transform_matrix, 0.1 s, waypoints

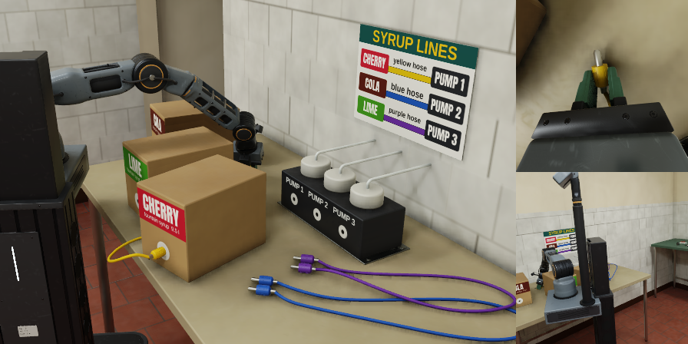R 313 -586 26, 39 -12 -91, -28 -96 0, 20. Base. Camera -1419 -468 751, 92 -8 -39, -8 -100 0
matrix: 0.878 -0.282 0.388 0.313 -0.256 -0.960 -0.117 -0.586 0.405 0.004 -0.914 0.026; gripper: 0.020
base: 0.000 0.000 0.000

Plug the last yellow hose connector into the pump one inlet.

matrix: 0.878 -0.282 0.387 0.312 -0.256 -0.960 -0.118 -0.586 0.405 0.004 -0.914 0.036; gripper: 0.000
base: 0.000 0.000 0.001
